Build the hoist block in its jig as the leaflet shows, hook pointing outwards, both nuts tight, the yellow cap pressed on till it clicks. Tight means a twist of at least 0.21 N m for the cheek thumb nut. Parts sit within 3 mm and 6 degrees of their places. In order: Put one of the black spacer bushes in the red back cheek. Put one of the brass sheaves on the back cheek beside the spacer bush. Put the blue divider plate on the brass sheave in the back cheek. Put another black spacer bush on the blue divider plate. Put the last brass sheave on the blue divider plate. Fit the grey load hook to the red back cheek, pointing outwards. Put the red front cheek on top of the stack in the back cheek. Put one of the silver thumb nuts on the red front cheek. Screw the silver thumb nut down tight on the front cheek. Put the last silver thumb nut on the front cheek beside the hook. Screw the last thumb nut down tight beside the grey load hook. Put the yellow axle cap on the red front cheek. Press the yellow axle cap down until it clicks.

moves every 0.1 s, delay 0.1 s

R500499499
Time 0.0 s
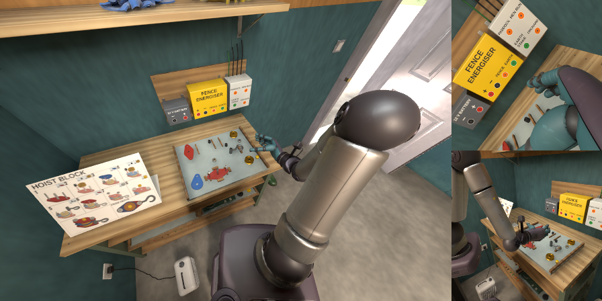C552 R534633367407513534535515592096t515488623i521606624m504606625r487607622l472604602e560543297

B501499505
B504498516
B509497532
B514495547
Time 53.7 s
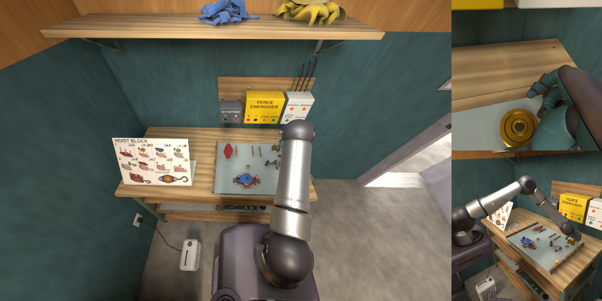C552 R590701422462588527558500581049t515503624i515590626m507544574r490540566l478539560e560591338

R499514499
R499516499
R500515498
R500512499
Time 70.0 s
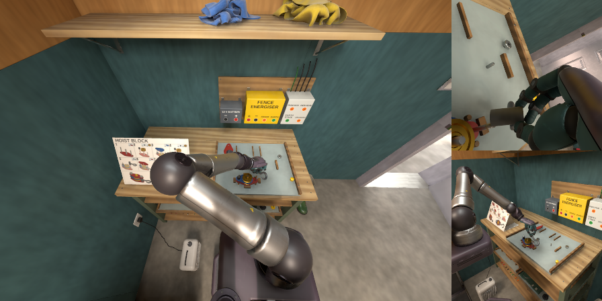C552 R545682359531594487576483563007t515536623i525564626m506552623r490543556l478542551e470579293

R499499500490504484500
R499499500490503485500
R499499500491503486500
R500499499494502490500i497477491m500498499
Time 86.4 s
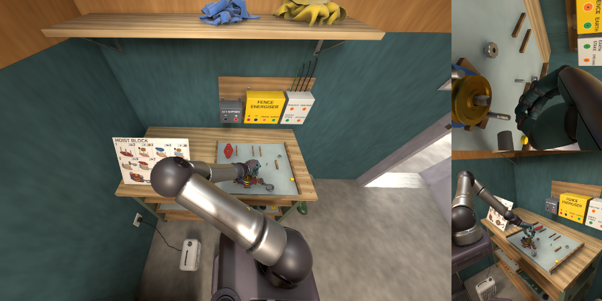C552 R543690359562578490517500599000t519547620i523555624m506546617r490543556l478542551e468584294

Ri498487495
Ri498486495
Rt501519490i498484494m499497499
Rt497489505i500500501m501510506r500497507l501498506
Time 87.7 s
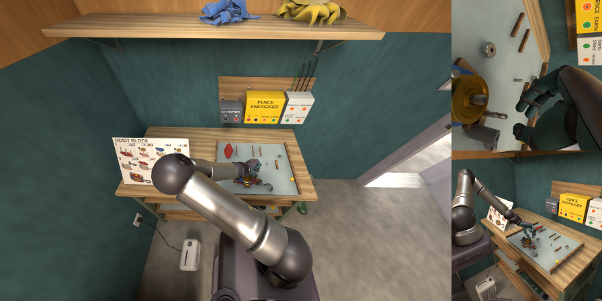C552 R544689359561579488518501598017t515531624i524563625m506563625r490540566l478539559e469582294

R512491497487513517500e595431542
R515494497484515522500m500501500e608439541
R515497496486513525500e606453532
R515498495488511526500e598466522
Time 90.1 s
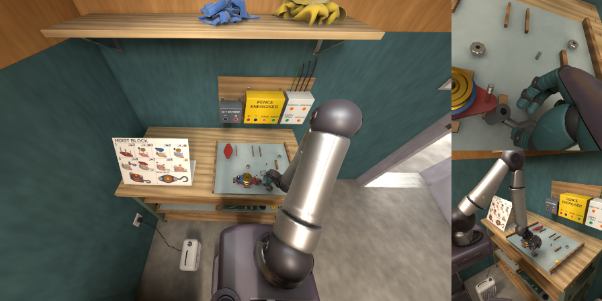C552 R557699350473596501532508595024t515527624i524566625m506566625r490540566l479539560e564560318

hold
R500500499
R499502500499500501500
R499505500
R498510500
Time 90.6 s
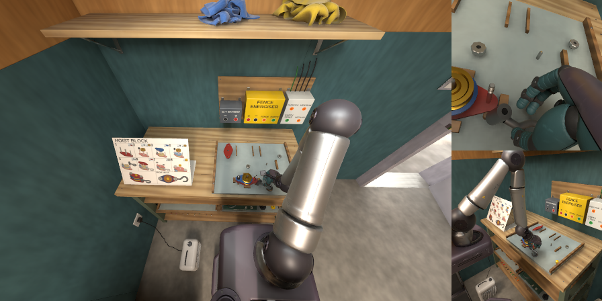C552 R556699350472596501531508595024t515527624i524566625m506566625r490540566l479539560e564561318

R497513499
R496515499
R496514499
R496512499
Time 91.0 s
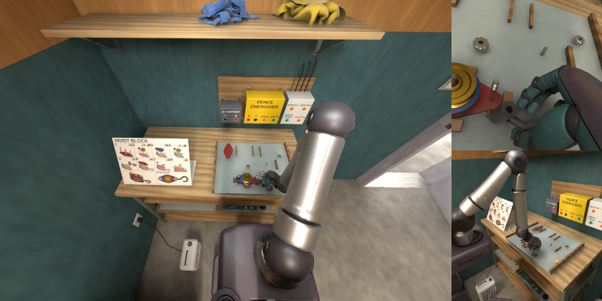C552 R555703351472596500531509595024t515527624i524566625m506566625r490540566l479539560e564564321

R497509499
hold
hold
R500501499
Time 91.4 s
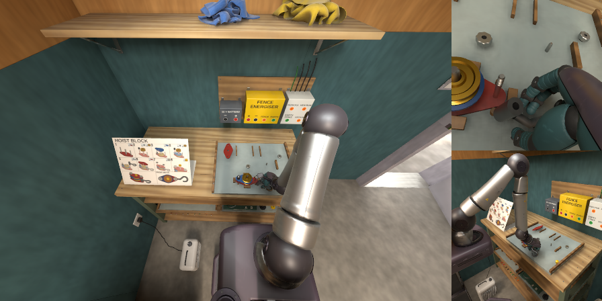C552 R554706350472596500531509595024t515527624i524566625m506566625r490540566l479539560e564568324

hold
hold
hold
R501499499t500505500i500495500m500495500
hold
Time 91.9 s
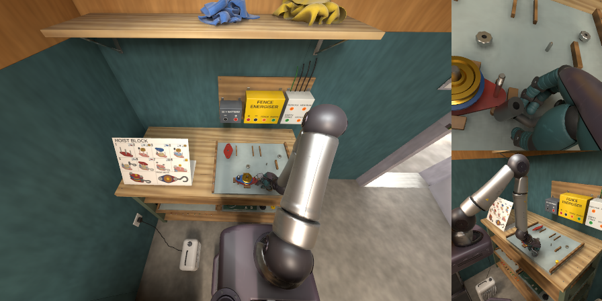C552 R554707351472596500531509595024t515527624i524566625m506566625r490540566l479539560e564568325

Ri500494500m500495500
Rt500504500i500494500m500495500
Rt500504500i500494500m500495500
Ri499494500m500495500
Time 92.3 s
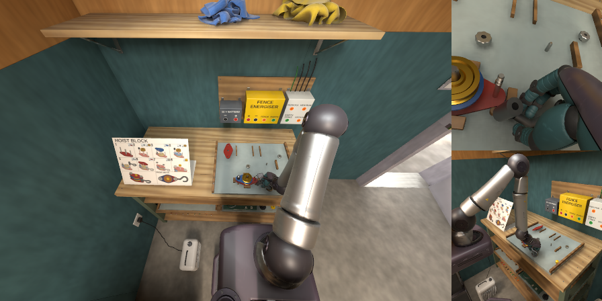C552 R555707350472596500531509595012t515533624i524558626m507560625r490540566l479539560e564568324

Ri499498499m500499499
Rt501510497i498495498m499496498r500500498l500500498
Rt502518493i498492496m499494496r500500497
Rt503521492i498490496m499492496l501500497
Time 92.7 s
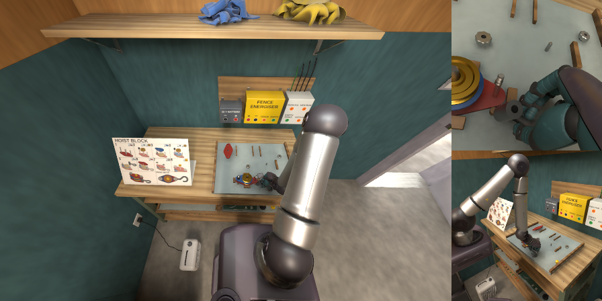C552 R555707350472596500531509595009t515534624i523557626m506558625r490540565l478539559e564568324

Ri498489496m500491496r500500497
Ri498488496r500500497l501501498
Rl501500498
Rr500500497l500500498
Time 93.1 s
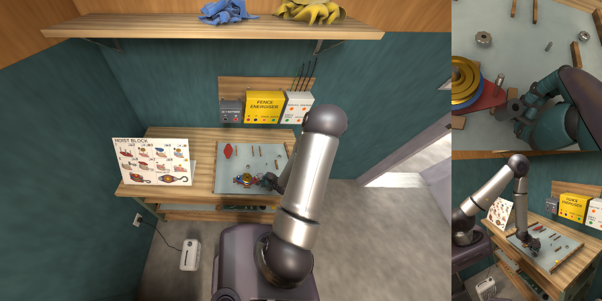C552 R555707350472596500531509595007t515535624i523557626m507557625r490540561l479540556e564568324

Rt502517494i498490496m499493497l500500498
Rt502515495i498491496m499494497r500501497l500500498
R500496499l500501498
R500490499i499491497r500501498l500501498
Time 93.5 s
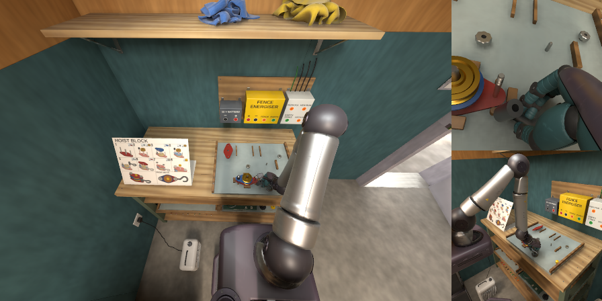C552 R555707350472596500531509595007t515535624i523556626m507557625r490541558l479540553e564568324

R500481499
R501472499
R500464499500499499500t503516494m499493497r499501499l500501499
R499460500500498498500t503519493i497490496m499492497
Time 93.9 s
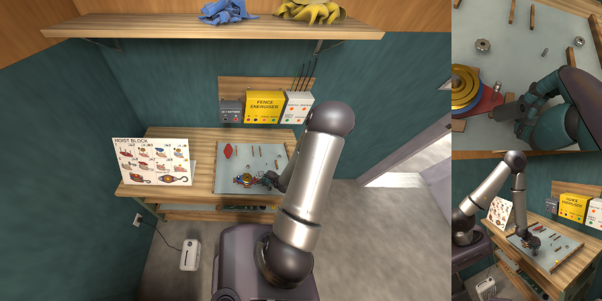C552 R555701350472596501531509595007t514535624i525556626m507557625r490541557l478541552e564563321

R496460505499494495500t504521492i497489495m499491496r500501499
R493463511499488490500t504521492i497488495r500502499
R490471518499482485500
R487482522500478482500
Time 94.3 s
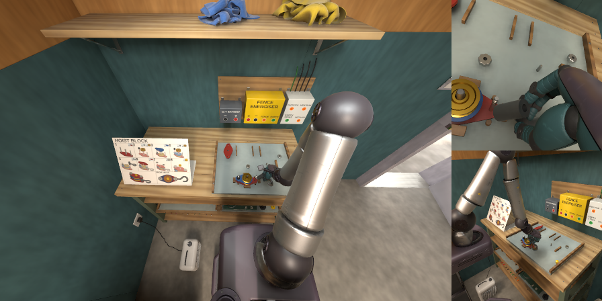C552 R554689353479598498524508597006t514535624i524556625m506557625r490543556l478542551e559552311

R487494521500479483500
R490504515500484487500
R495508508500491492500
R498507503501496496500
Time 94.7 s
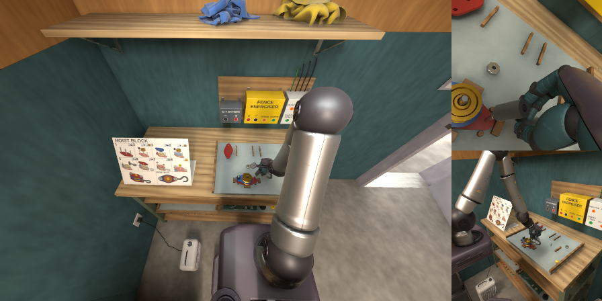C552 R551687359497600495504505600006t514535624i524556625m506557625r490543555l478542551e548549310

R500503500
hold
hold
hold
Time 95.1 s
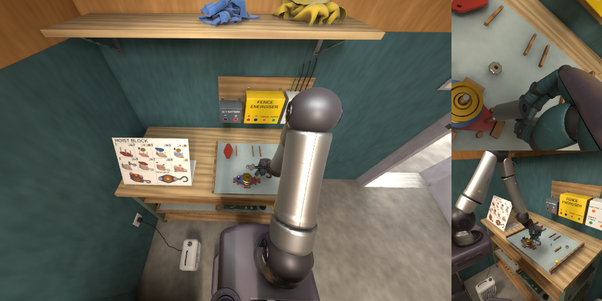C552 R550688359499600496502504600006t514535624i524556625m506557625r490543555l478542551e545551313

R501499499
hold
hold
R501499499
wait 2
R503499500
R505500500
R510500502
R514501504
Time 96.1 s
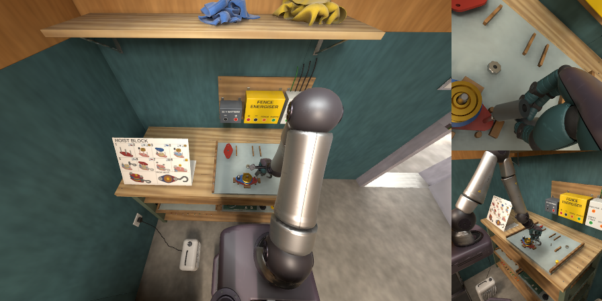C552 R551689359499600496502504600006t514535624i524556625m506557625r490543555l478542551e546551313

R519503506
R523507507
R526511508
R526515508t505521492
